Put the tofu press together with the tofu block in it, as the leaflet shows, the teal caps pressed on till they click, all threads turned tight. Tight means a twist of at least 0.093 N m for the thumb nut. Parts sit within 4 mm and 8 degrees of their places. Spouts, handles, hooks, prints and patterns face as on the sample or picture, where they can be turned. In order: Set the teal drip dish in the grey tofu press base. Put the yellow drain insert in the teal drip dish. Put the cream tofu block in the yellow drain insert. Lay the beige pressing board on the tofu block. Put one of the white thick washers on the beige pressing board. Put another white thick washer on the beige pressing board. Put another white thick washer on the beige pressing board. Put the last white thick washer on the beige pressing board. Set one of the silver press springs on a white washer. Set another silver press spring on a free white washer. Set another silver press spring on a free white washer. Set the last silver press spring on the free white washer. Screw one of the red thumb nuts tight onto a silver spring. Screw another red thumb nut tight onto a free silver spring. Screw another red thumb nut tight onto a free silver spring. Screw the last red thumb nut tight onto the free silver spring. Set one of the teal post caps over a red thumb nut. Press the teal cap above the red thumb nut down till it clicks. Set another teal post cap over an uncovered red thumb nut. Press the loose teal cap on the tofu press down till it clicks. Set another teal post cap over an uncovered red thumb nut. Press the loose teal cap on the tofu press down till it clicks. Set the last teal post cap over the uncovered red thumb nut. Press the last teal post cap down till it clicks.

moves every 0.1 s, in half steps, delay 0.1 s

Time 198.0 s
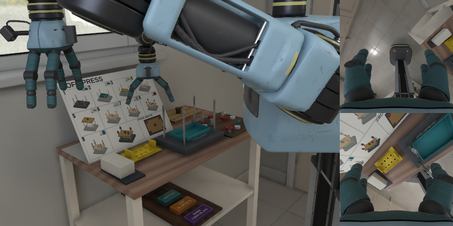C518 R480578515501600500600499509112t519424626i519575625m481576626r481424626e555529533 L444539396500600500511500599112t519566631i519434631m481434631r481566631e486496333

R463548452500452502500
R470560459500452500500
R478568471500452500500
R485574478500454502500
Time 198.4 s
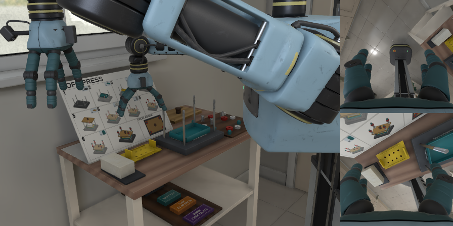C518 R473586508501600500593499536112t519424626i519575625m481576626r481424626e546535532 L444539396500600500511500599112t519566631i519434631m481434631r481566631e486496333

R492578485500454502500
R497578492500454502500
R499570496500458502500
R500560498500464502500e496508497
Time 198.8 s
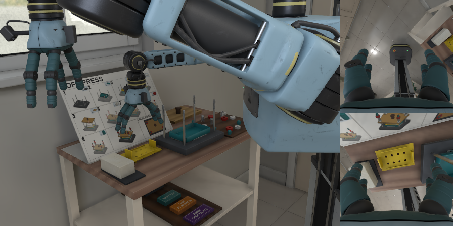C518 R471599506501600500581500559112t519424626i519575625m481576626r481424626e544540530 L444539396500600500511500599112t519566631i519434631m481434631r481566631e486496333

R503544496500472502500
R503528496500482500500
R502514498502490500500
hold
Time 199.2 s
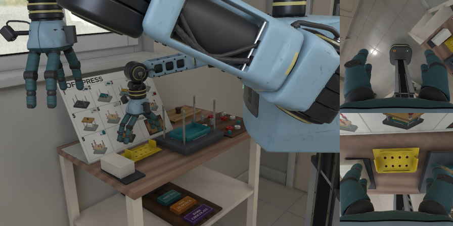C518 R471606505500600500571500571112t519424626i519575625m481576626r481424626e543541530 L444539396500600500511500599112t519566631i519434631m481434631r481566631e486496333

hold
hold
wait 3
R500510498
R500522498
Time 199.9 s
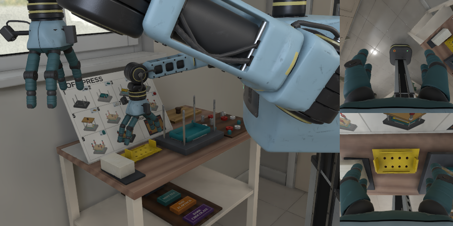C518 R471606506500600500570500571112t519424625i519575625m481576626r481424626e543541530 L444539396500600500511500599112t519566631i519434631m481434631r481566631e486496333

R498538498
R500548498
R502546498
R502536498
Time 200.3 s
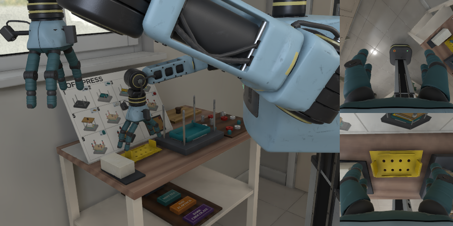C518 R471613506501600500570499571112t519424626i519575625m481576626r481424626e542543529 L444539396500600500511500599112t519566631i519434631m481434631r481566631e486496333

R502520498
R502510498
hold
Rt500505503i500495503m500494503r500506503
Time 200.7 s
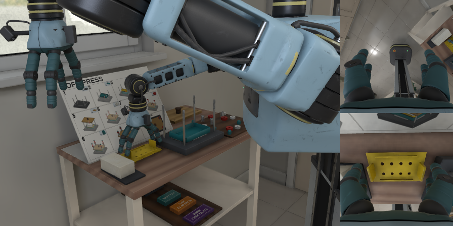C518 R471617506500600500570500571112t519424626i519575625m481576626r481424626e542544529 L444539396500600500511500599112t519566631i519434631m481434631r481566631e486496333

hold
Rt500505503m500494503r500505503
R500500498t500505503i500496503m500496503r500504503
Rt500505502i500496502m500497502r500503502
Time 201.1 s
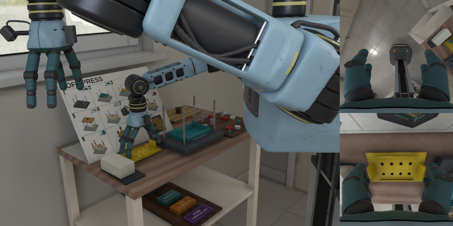C518 R471617506500600500570500571112t519430629i519571628m481570628r481430628e542544529 L444539396500600500511500599112t519566631i519434631m481434631r481566631e486496333

Rt500505502i500495502m500496502r500505502
R502498498t500501500i500495502m500497501r500506502
Rt500498499i500501500m500499500r500505501
Rt500506502i500496501m500495502r500503501
Rt500511504i500489504m500488505r500510504
Rt500515504i500481505m500480506r500518505
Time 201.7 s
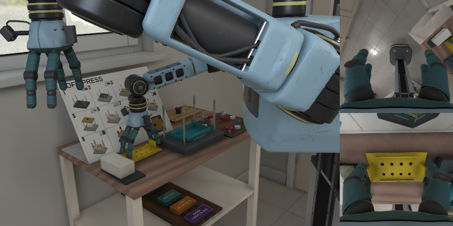C518 R471617506500600500570499571112t519433630i519569630m481569630r481434630e542545529 L444539396500600500511500599112t519566631i519434631m481434631r481566631e486496333

Rm500480506r500518505
Ri500482505
Ri500482505
R502498498m500481505
R502490498
R502476498
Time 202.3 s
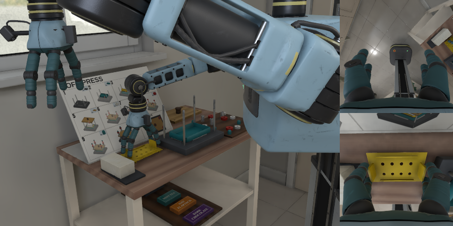C518 R471617506501600500570499571112t519436631i519567630m481568630r481435631e542545529 L444539396500600500511500599112t519566631i519434631m481434631r481566631e486496333

R500450498
R500426498
R501398496
R502378498
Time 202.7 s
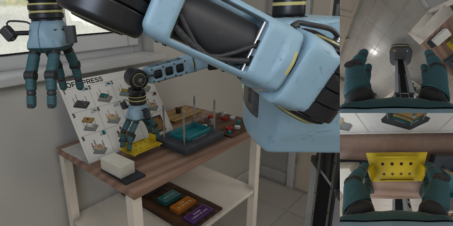C518 R471609506500600500570500571112t519436631i519567630m481567630r481435631e543543529 L444539396500600500511500599112t519566631i519434631m481434631r481566631e486496333

R502366498
R506362501
R514362504498502500500
R525366512
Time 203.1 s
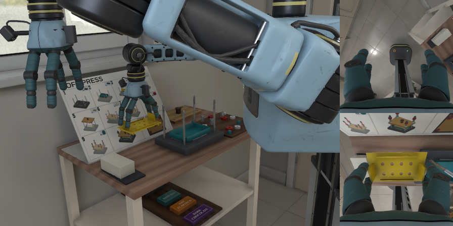C518 R471588506500600501570500571112t519436631i519567630m481567630r481435631e544537531 L444539396500600500511500599112t519566631i519434631m481434631r481566631e486496333

R549386525
R575412541
R597446555
R612472563
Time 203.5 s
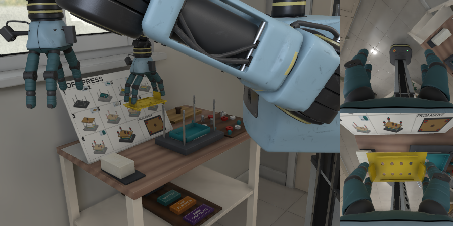C518 R479571510499600500571501571112t519436631i519567630m481567630r481435631e549531532 L444539396500600500511500599112t519566631i519434631m481434631r481566631e486496333

R618488566
R621494568500502498500e637422476
R619498568e629434464
R618500566i500481505
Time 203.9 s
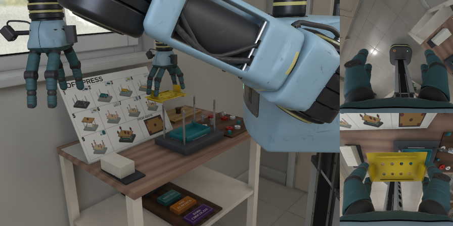C518 R497569521500600500571500571112t519436631i519567630m481567630r481435631e571518532 L444539396500600500511500599112t519566631i519434631m481434631r481566631e486496333

R605508558
R588514549
R560518533
R536520519
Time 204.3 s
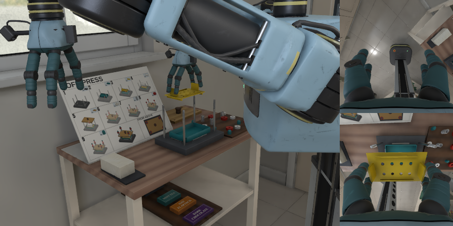C518 R514571531500600499571501570112t519436631i519567630m481567630r481435631e589510524 L445539396500600500511500599112t519566631i519434631m481434631r481566631e486496333

R517516507
R508512501
hold
hold
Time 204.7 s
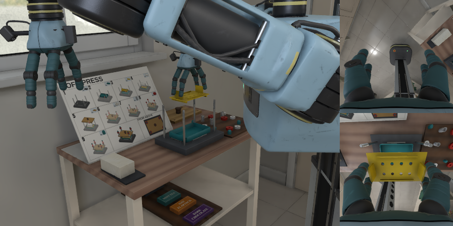C518 R517573533500600500571500570112t519436631i519567630m481567630r481435631e592509522 L444539396500600500511500599112t519566631i519434631m481434631r481566631e486496333

hold
hold
R500498498
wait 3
R501506496
R501518496
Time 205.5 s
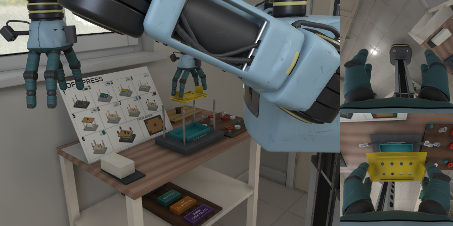C518 R517574533500600500571500570112t519436631i519567630m481567630r481435631e592509522 L444539396500600500511500599112t519566631i519434631m481434631r481566631e486496333

R501540496
R500562498500502500500
R500586498
R500602498
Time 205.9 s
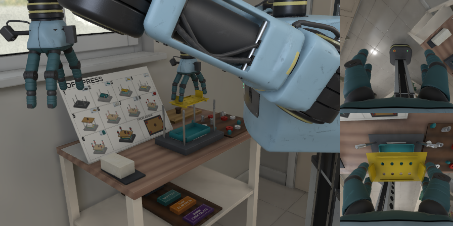C518 R516579533501600500571500570112t519436631i519567630m481567630r481435631e591509523 L444539396500600500511500599112t519566631i519434631m481434631r481566631e486496333

R503604496
R503592496e475518517
R503568496
R502546498
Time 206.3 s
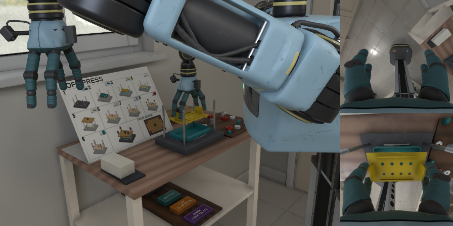C518 R516596533501600499572500570112t519436631i519567630m481567630r481435631e586511526 L444539396500600500511500599112t519566631i519434631m481434631r481566631e486496333

R502524498
hold
hold
hold
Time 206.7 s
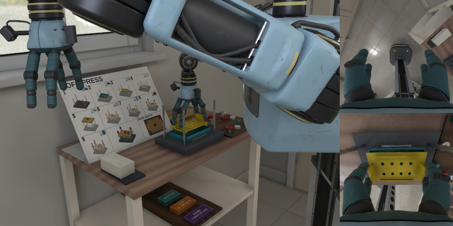C518 R516602533501600499572500569112t519436631i519567630m481567630r481435631e584512527 L444539396500600500511500599112t519566631i519434631m481434631r481566631e486496333

hold
R502500498
R502504498i500480505r500515504
R502506498
R502508498
R502514498
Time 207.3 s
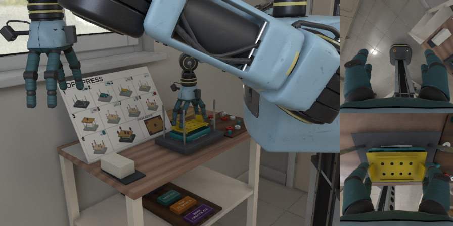C518 R516603533500600500572500570112t519435631i519567630m481567630r481435631e584512527 L444539396500600500511500599112t519566631i519434631m481434631r481566631e486496333

R502520498
R502522498
R502520498
R503516496
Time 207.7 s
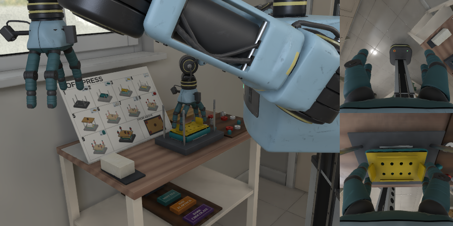C518 R516606533500600499572500570112t519435631i519567630m481567630r481435631e583513528 L444539396500600500511500599112t519566631i519434631m481434631r481566631e486496333

R501512496
hold
R500504498t500509503i500485504m500486504r500512503
Rt500503501i500495502m500495502r500504501
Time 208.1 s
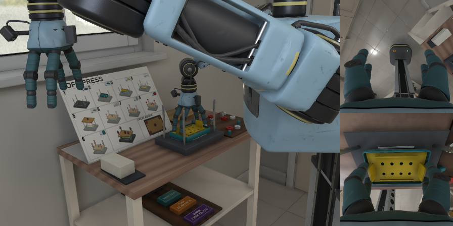C518 R516609533500600500572500570112t519435631i519567630m481567630r481435631e582514528 L444539396500600500511500599112t519566631i519434631m481434631r481566631e486496333

R502500498t500499500i500501500m500501499r500499500
Rt500497499i500503499m500503498r500497499
Rt500495498i500504498m500505497r500495498
Rt500490495i500508495m500510494r500491495
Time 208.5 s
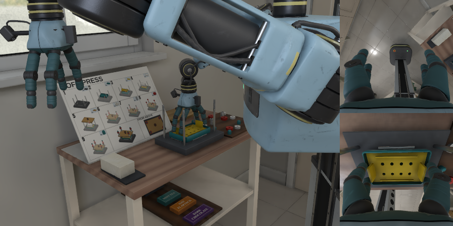C518 R516609533500600500572500570112t519432630i519570629m481570629r481432630e581514528 L444539396500600500511500599112t519566631i519434631m481434631r481566631e486496333

Rt500492496i500506496m500507496r500493496
Rt500496498i500503498m500502499
Rr500499499
hold
hold
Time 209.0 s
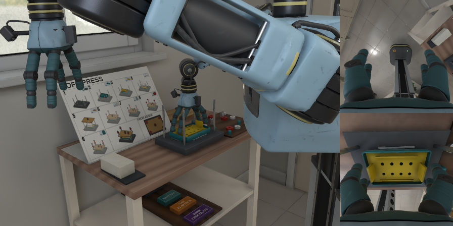C518 R516609533500600500572500570112t519425626i519575625m481575626r481425626e581514528 L444539396500600500511500599112t519566631i519434631m481434631r481566631e486496333

R502488498
R501474496
R490456486
R474446470t500508504i500495503m500494503r500505503
R447450446t500514505i500489505m500488505r500511505
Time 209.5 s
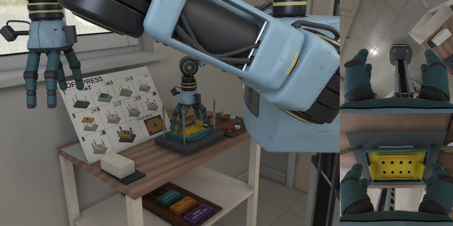C518 R516606532500600500572500569112t519425626i519575626m481575626r481425626e582513528 L444539396500600500511500599112t519566631i519434631m481434631r481566631e486496333

R424464424500498500500t500513504i500489505m500488505r500511505
R408480410t500509502i500490503m500490503r500510503
R401490403t500513500i500488501m500486501r500513501
R400496398t500513500i500486500m500487500r500513500
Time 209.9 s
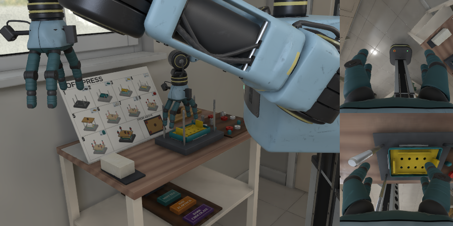C518 R505599522501600500571500570110t519439631i519565630m481564631r481436631e576517530 L444539396500600500511500599112t519566631i519434631m481434631r481566631e486496333

R400500398500498502500t500512500i500487500m500488500r500512500
R398502398t500505500i500489500m500495500r500510500
R398504396500498502500t500503500i500494500m500495500r500505500
R398508396t500502500e372566477
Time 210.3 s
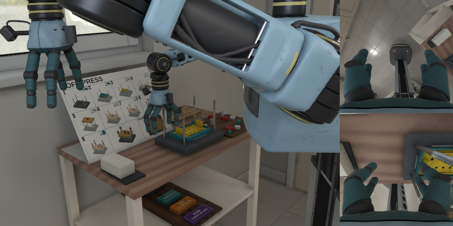C518 R489599507501600500571500571081t519453631i519550631m481550631r481450631e558529533 L444539396500600500511500599112t519566631i519434631m481434631r481566631e486496333

R400510398t500510500i500486501m500485501r500513501e370560463
R400514398502498502500t500504500i500494500m500495500r500505500e370552451
R401516401t500498500i500501500m500501500r500500499
R410518408
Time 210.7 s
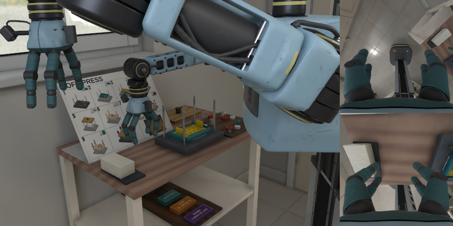C518 R472601490501600500571500571064t519459631i519540631m481541632r481459632e538539529 L444539396500600500511500599112t519566631i519434631m481434631r481566631e486496333

R423516420500498502500r500496500
R442512439m500501500
R462508458
R479504477
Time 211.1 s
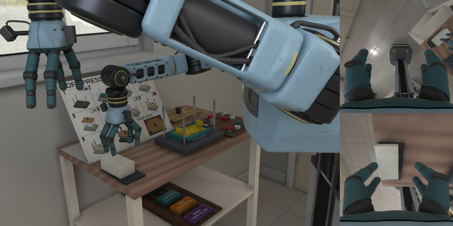C518 R458604477501600500570499572075t519454631i519545631m481546631r481454631e522545519 L444539396500600500511500599112t519566631i519434631m481434631r481566631e486496333

hold
hold
hold
hold
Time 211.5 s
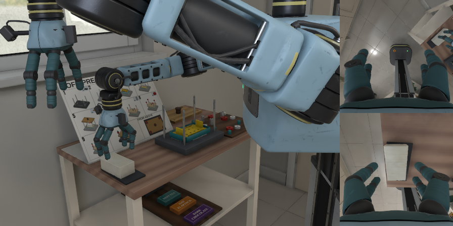C518 R455605474500600500570500572075t519454631i519545631m481546631r481454631e519546517 L444539396500600500511500599112t519566631i519434631m481434631r481566631e486496333

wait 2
R500508500
R500518500
R498534500
R498546500
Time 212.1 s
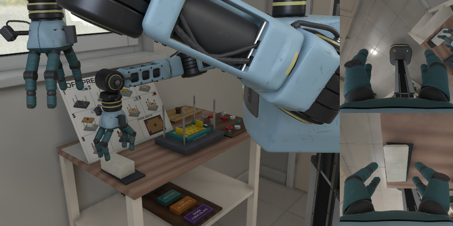C518 R455606474500600500570500572075t519454631i519545631m481546631r481454631e519546517 L444539396500600500511500599112t519566631i519434631m481434631r481566631e486496333

R500550498
R502548498
R502538498
R502528498
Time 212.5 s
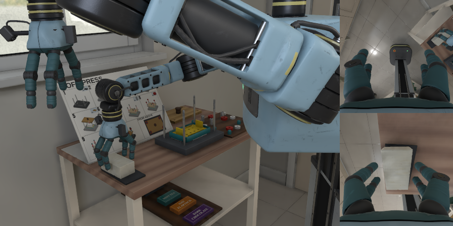C518 R454614474500600500570500572075t519454631i519545631m481546631r481454631e519549515 L444539396500600500511500599112t519566631i519434631m481434631r481566631e486496333

hold
hold
hold
R502500500t500505500i500495500m500496500r500505500
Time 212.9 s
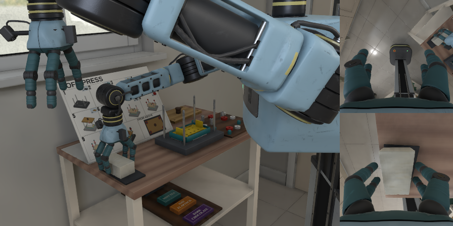C518 R454617474500600500570500572075t519454631i519545631m481546631r481454631e519550515 L444539396500600500511500599112t519566631i519434631m481434631r481566631e486496333

hold
Rt500505500i500495500m500496500
Rt500505500i500495500m500496500r500505500
Rt500505500i500495500m500496500r500505500
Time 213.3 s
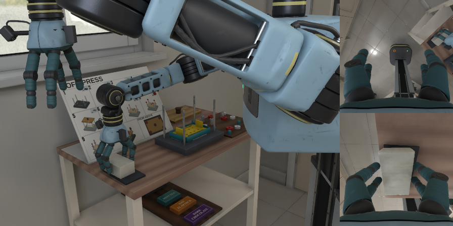C518 R455617474500600500570500572065t519460631i519541631m481542631r481458631e519550515 L444539396500600500511500599112t519566631i519434631m481434631r481566631e486496333

Rt500505500i500495500m500496500r500505500
Rt500505500i500495500m500495500r500505500
Rt500505500i500495500m500495500r500505500
Rt500501500i500499500m500495500r500505500
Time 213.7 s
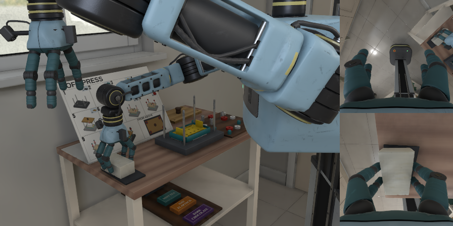C518 R455617474500600500570500572055t519465631i519536631m481537631r481464631e519550515 L444539396500600500511500599112t519566631i519434631m481434631r481566631e486496333

Rt500499500m500495500r500505500
Rt500502500i500498500m500498500r500502500
Rt500506499i500492499m500494499r500506499
Rt500509499i500487498m500488498r500512498
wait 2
Rt500506499
Ri500490499
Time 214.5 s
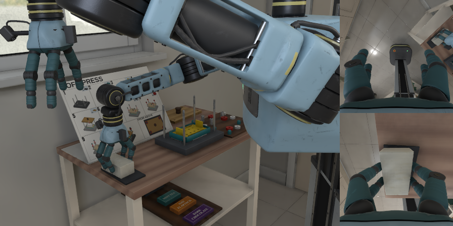C518 R455617474500600500570500572048t519469631i519533631m481533631r481469631e519550515 L444539396500600500511500599112t519566631i519434631m481434631r481566631e486496333

R502488498
R502476498
R508458503500492500500
R516442513500482500500
R531426525500470500500
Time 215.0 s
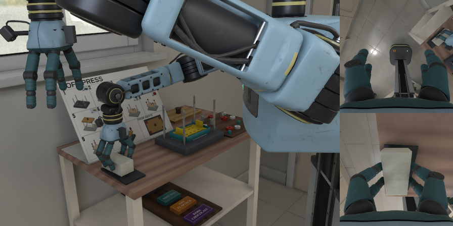C518 R455615474500600500569500572046t519469631i519531631m481531631r481470631e519550515 L444539396500600500511500599112t519566631i519434631m481434631r481566631e486496333

R545420539500462500500
R556420549500456500500
R561424555500452500500
R564428558500450498500
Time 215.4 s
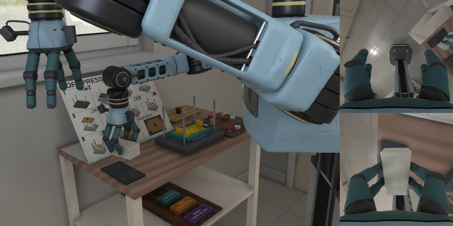C518 R460603480499600500555501584045t519470631i519530631m481531631r481470631e525544522 L444539396500600500511500599112t519566631i519434631m481434631r481566631e486496333

R566428560500450498500i500494499m500494499
R568428560500450498500
R568430560500450498500
R568430560500450498500
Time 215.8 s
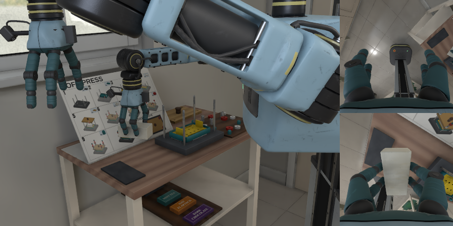C518 R471592490500600500530500596044t519470631i519530631m481531631r481470631e537537529 L444539396500600500511500599112t519566631i519434631m481434631r481566631e486496333

R568432560500452498500
R568432560500452500500
R570434561500452500500
R572438563500450498500
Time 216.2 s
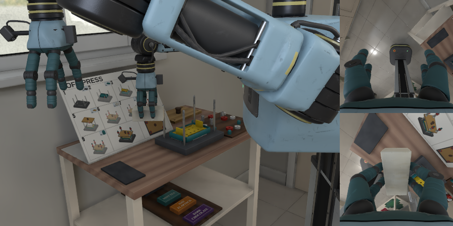C518 R481581500500600500503500600044t519470631i519530631m481531631r481470631e551530533 L444539396500600500511500599112t519566631i519434631m481434631r481566631e486496333

R573444565500450498500
R575456568500450498500
R579468570500452500500
R582482573502452500500
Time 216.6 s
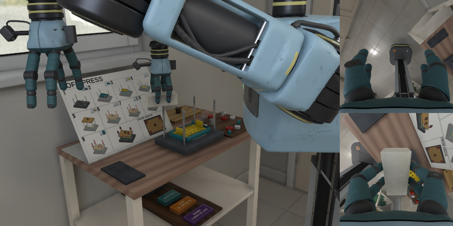C518 R492573510500600499475500597044t519470631i519530631m481531631r481470631e566523533 L444539396500600500511500599112t519566631i519434631m481434631r481566631e486496333

R584490575502452500500e593476473
R582496575502452498500e587480470
R578500572500452498500
R570508563500458498500
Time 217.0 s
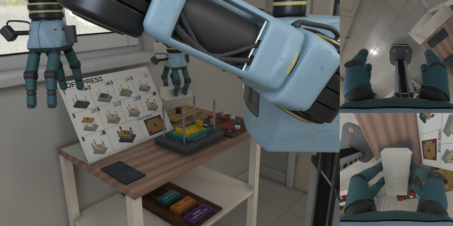C518 R505571522499600500450500587044t519470631i519530631m481531631r481470631e582518529 L444539396500600500511500599112t519566631i519434631m481434631r481566631e486496333

R557514551500464500500
R540518532500474500500
R524518516502482500500
R511514506
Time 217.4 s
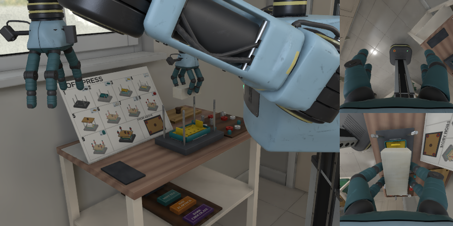C518 R515573532500600499433500574044t519470631i519530631m481531631r481470631e592516524 L444539396500600500511500599112t519566631i519434631m481434631r481566631e486496333

R504508501
R502504498
hold
hold
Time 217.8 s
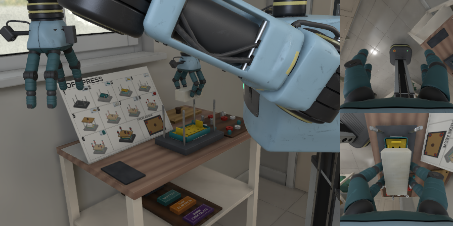C518 R516575533500600500430500571044t519470631i519530631m481531631r481470631e593515524 L444539396500600500511500599112t519566631i519434631m481434631r481566631e486496333

hold
hold
R500504498
R500514498
R500532498
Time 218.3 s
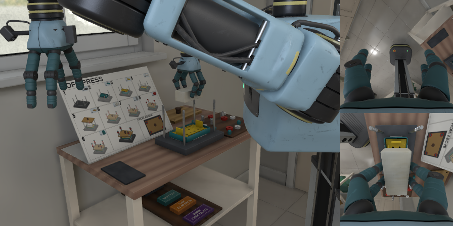C518 R516576533500600500430500571044t519470631i519530631m481531631r481470631e592515524 L444539396500600500511500599112t519566631i519434631m481434631r481566631e486496333

R502550498
R502570498
R502584498500500500500
R503584496e480510511
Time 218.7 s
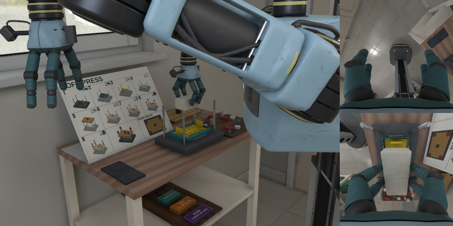C518 R516585533500600500430500571044t519470631i519530631m481531631r481470631e591515524 L444539396500600500511500599112t519566631i519434631m481434631r481566631e486496333

R503576496e480512511
R503556496
R502536498i500493498
hold
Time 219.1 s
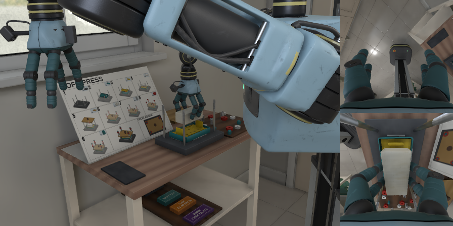C518 R516598533500600500430500571044t519470631i519530631m481531631r481470631e588516526 L444539396500600500511500599112t519566631i519434631m481434631r481566631e486496333

R504506499
hold
Ri500494499
hold
